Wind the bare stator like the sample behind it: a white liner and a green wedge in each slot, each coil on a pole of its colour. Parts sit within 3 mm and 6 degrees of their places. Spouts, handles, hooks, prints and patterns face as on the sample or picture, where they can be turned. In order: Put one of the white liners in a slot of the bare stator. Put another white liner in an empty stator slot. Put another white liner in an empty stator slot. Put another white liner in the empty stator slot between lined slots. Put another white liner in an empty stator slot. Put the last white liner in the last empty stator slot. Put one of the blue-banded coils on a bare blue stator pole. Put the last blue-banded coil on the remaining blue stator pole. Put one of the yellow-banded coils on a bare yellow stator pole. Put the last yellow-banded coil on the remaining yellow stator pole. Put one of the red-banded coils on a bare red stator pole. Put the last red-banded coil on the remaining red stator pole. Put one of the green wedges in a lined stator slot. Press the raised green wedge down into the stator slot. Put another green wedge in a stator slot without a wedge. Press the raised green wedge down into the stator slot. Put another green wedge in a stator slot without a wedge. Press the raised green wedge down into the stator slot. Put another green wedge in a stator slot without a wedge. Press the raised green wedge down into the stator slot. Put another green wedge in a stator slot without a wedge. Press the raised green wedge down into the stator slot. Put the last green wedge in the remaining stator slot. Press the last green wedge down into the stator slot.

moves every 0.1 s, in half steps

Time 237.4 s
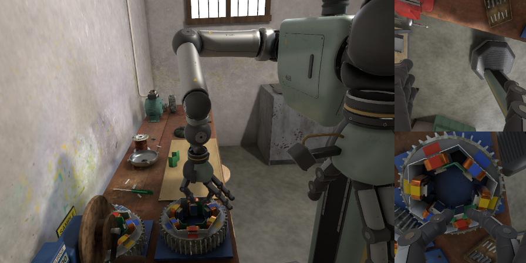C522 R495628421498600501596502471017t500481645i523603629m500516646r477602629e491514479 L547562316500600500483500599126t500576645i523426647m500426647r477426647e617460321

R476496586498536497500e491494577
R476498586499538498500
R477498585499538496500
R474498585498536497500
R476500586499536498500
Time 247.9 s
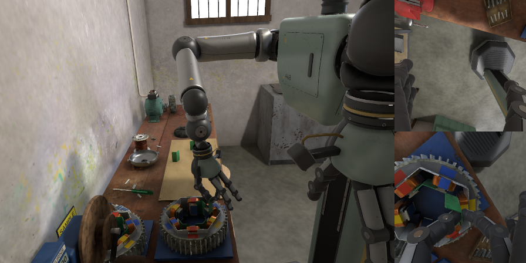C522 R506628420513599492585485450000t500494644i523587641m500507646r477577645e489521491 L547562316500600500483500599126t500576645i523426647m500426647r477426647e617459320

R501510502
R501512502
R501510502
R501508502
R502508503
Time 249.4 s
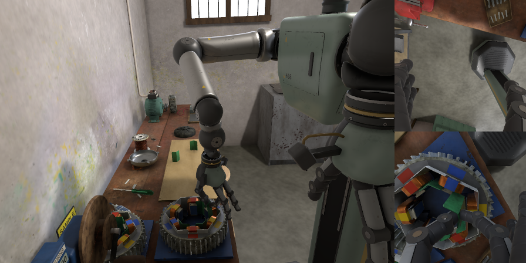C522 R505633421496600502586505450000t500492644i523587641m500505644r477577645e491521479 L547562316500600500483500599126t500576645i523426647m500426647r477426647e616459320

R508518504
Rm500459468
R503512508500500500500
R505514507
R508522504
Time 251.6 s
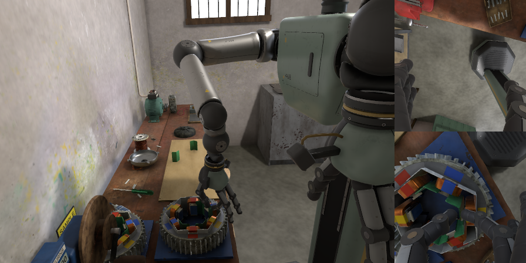C522 R507634420493600504586508450006t500485644i523588641m500509644r477579644e491522476 L547562316500600500483500599126t500576645i523426647m500426647r477426647e616459320

R502468503i500510493m500504502r500515492
R501464502i500510492m500504502r500515492
R501468502i500506495r500513491e500474503
R502478503i500504497m500502501r500511492e502480496
R504488502m500502501
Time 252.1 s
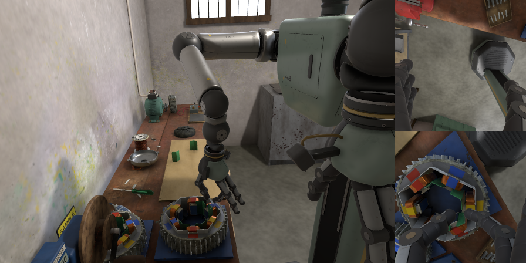C522 R507626421493600504586508450012t500484644i523595636m500514646r477597634e491517477 L547562316500600500483500599126t500576645i523426647m500426647r477426647e617460321

Rr500505495
Ri500504496r500502498
Ri500504496r500502498
R501500502500498500500r500503498
R501500502500488500500r500504496
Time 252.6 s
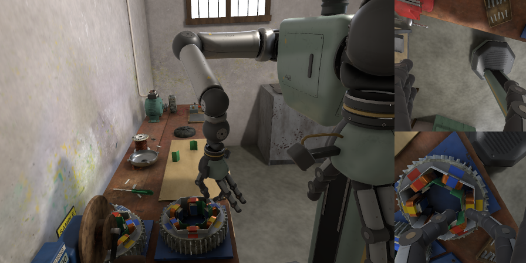C522 R507626420493600504587508451013t500484644i523598634m500515647r477600631e491516477 L547562316500600500483500599126t500576645i523426647m500426647r477426647e617459320

R501498502500472500500i500507494r500502498
R501498502500448500500
R502500503500428500500i500504496
R502500503500418500500
R501498502500418500500e501476504
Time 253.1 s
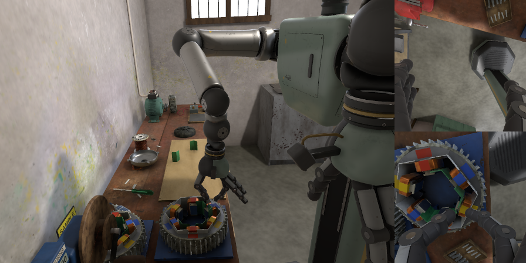C522 R507626420492600500600508500013t500484644i523602629m500515647r477603629e491513478 L547562316500600500483500599126t500576645i523426647m500426647r477426647e617459320

R501498504500418500500
R502498503500424500500
R501498502500452500500
R501498502
hold
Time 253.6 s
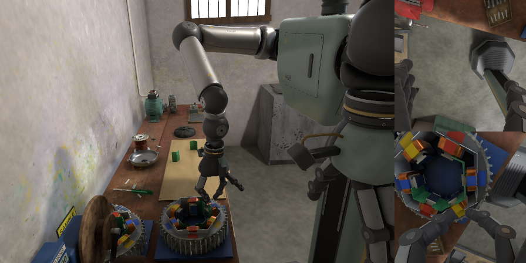C522 R507626420493600496586508550013t500484644i523602629m500515647r477603629e492509479 L547562316500600500483500599126t500576645i523426647m500426647r477426647e617459320

hold
R498512497500512497500t500500501m500498500
R494524492502526496500t500499500
R496528491502532496500t500506498i500498502m500488496r500498502
R496524491500536497500t500501500i500501500m500498500r500501500e501526487
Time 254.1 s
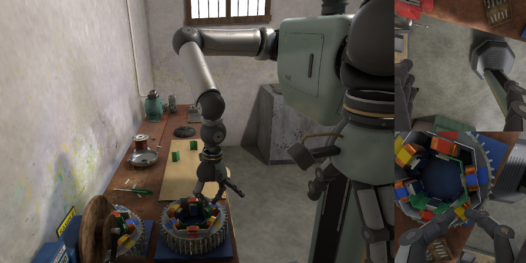C522 R506629419495600498592505539012t500484645i523602629m500513647r477603629e492514477 L547562316500600500483500599126t500576645i523426647m500426647r477426647e617459320

R498514494500560497500t500503499i500500501m500496498r500499500e500524493
R500504500499586498500t500510497i500496503m500487494r500498502e500526500
R502500503498598501500t500501501i500499500m500503501r500500499
R500500503498600501500t500503499i500499500m500495499r500501499
R501498502500602500500t500497502i500504496m500507503r500504497
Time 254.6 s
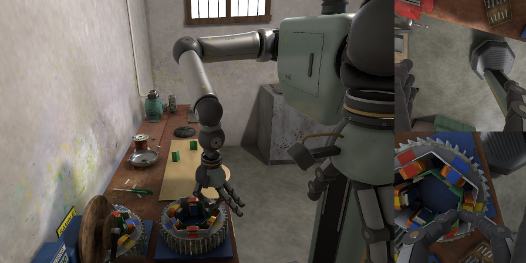C522 R505632418496600501595504470000t500489644i523597634m500506644r477599632e491521478 L547562316500600500483500599126t500576645i523426647m500426647r477426647e617459320

R501498502500600500500t500498501i500504497
R501498502500600500500e501528504
R502498503500600500500
R502498503498600501500i500504496e500508500
R501500502498600501500e500500497
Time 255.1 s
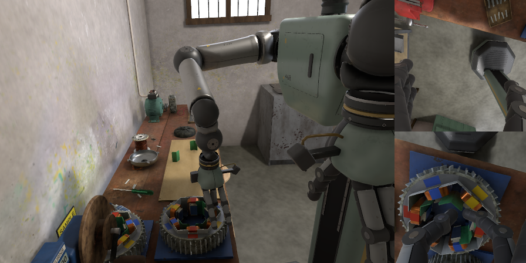C522 R505632418499600503522504403006t500487645i523600632m500511646r477603629e491528479 L547562316500600500483500599126t500576645i523426647m500426647r477426647e617459321

R501498502500602500500i500504497e500502497
R501500502500594500500e500498500
R502506503500558500500
R502510503500520500500i500501499
R505514504
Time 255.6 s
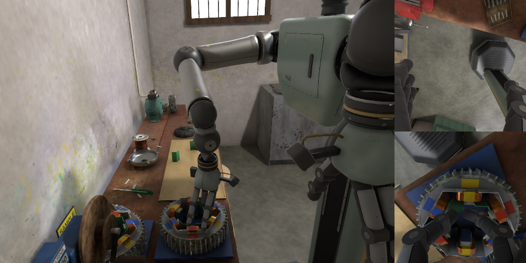C522 R505634418502600504459504409006t500487645i523603629m500511646r477603629e491529479 L547562316500600500483500599126t500576645i523426647m500426647r477426647e617459321

R505518504
R507526503
R507536503t500497502
R507546503e504524495
R508550504t500495503m500495499r500499501
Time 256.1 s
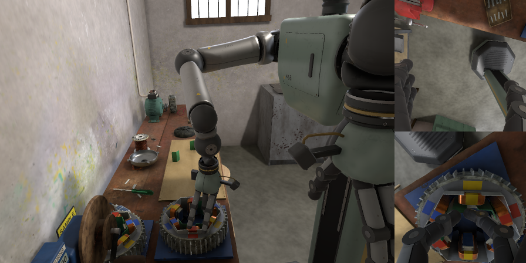C522 R505636418502600504459505409003t500492641i523602629m500512647r477603629e492530479 L547562316500600500483500599126t500576645i523426647m500426647r477426647e616459320

R506540505t500498502i500496503m500491497r500496504
R505528504i500494505r500494505
Ri500494505
Rt500499502i500494504m500490496
R503526505t500500502i500495504m500489496r500497502
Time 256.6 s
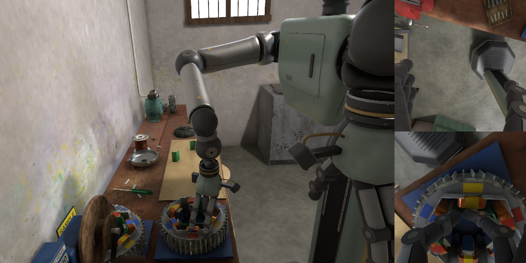C522 R506639418501600504459504409002t500492641i523597634m500512646r477597634e492531478 L547562316500600500483500599126t500576645i523426647m500426647r477426647e616460320

R502516503t500498502i500499501m500493497r500500501
R501504502t500494503i500505496m500499499r500504497
R501498502t500491504i500508493m500504500r500507495
R502490503t500491504m500505501
R503482505t500490504i500505496
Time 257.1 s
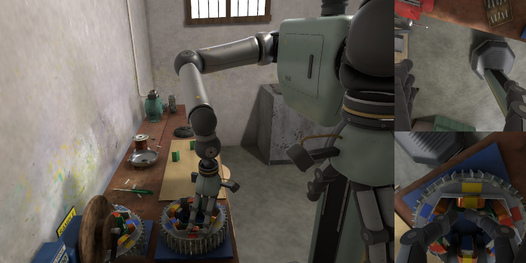C522 R506638418502600504459505409010t500486644i523600631m500514646r477602630e492531479 L547562316500600500483500599126t500576645i523426647m500426647r477426647e617460321

R502474506t500495502
R496462518498498501500t500498500r500502498
R488458535498496501500t500501500
R482466564498494501500e490468566
R475478589497492502500e492470589
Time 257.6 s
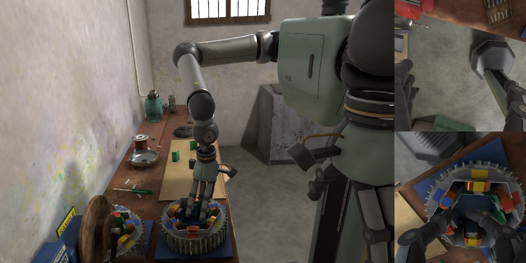C522 R503629426501600503461503408016t500482645i523603629m500516647r477601631e490524488 L547562316500600500483500599126t500576645i523426647m500426647r477426647e617459321

R470490600496492501500e500476606
R468496604496492501500
R467498605497490502500
R470500603498490501500
R470500603497490500500
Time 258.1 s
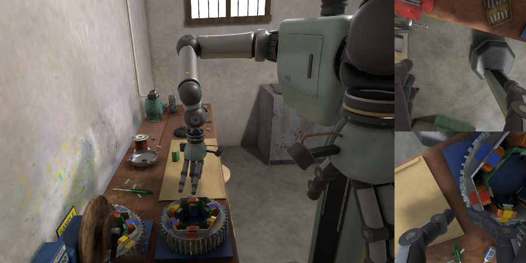C522 R494628453499600499469499405015t500483645i523603629m500516647r477601631e492520518 L547562316500600500483500599126t500576645i523426647m500426647r477426647e617460321

R470500605496490501500e537484604
R470500605496492501500
R470498605498492501500
R470500603498490501500
R468500604496490501500
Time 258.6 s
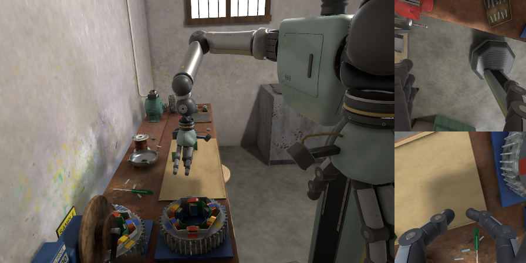C522 R485628481499600496478496403015t500483645i523603629m500516647r477601631e505517545 L547562316500600500483500599126t500576645i523426647m500426647r477426647e617459320

R467500602496492501500
R470498603497492502500
R470498603498490501500
R470500603497490500500
R469500601496490501500
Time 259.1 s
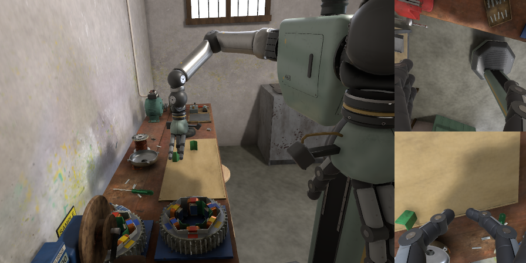C522 R477628507499600492486492401015t500483645i523603629m500516647r477601631e520518562 L547562316500600500483500599126t500576645i523426647m500426647r477426647e617459320

R469500601496492501500
R469502598497492500500
R471508594498490501500
R475520582498492501500
R482530564498494501500e500522500
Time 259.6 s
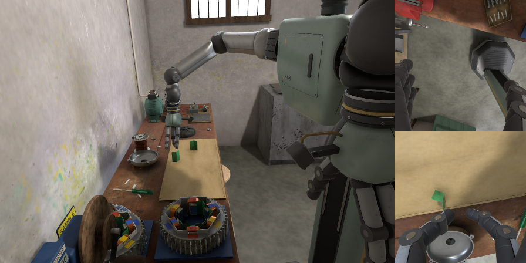C522 R467630535499599488495488401015t500483645i523603629m500516647r477601631e527520567 L547562316500600500483500599126t500576645i523426647m500426647r477426647e617459320

R489538543498496501500e492524496
R495540521498496501500
R499530506
R503522500
R502508499
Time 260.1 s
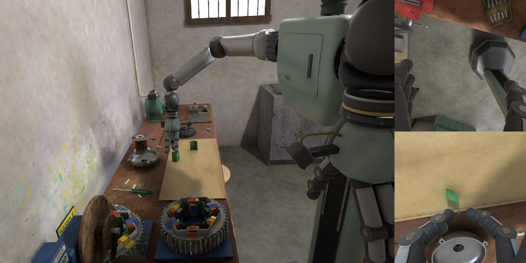C522 R465639541500599486498486401015t500483645i523603629m500516647r477601631e525525566 L547562316500600500483500599126t500576645i523426647m500426647r477426647e617459320

hold
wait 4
R502498499
hold
R503498498
hold
